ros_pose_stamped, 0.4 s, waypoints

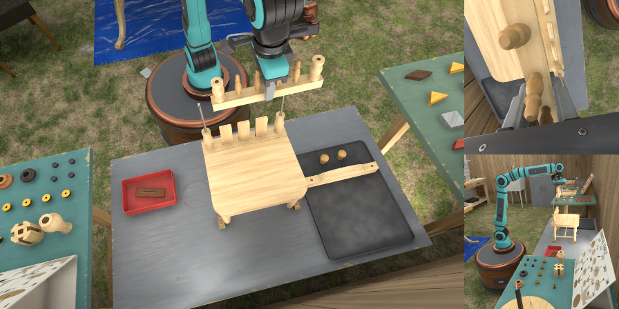R 432 -559 463, 1 0 -100, -40 92 0, 27. Base. Camera 460 -1000 970, -13 45 -88, 98 18 -6
pose: {position: {x: 0.4319, y: -0.5585, z: 0.4629}, orientation: {x: -0.206, y: 0.979, z: -0.001, w: 0.004}}
gripper: {position: 0.0274}
base: {forward: 0.0000, left: 0.0000, turn_left: 0.000}

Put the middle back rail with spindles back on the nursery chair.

pose: {position: {x: 0.3716, y: -0.5479, z: 0.4462}, orientation: {x: -0.205, y: 0.979, z: 0.000, w: 0.000}}
gripper: {position: 0.0177}
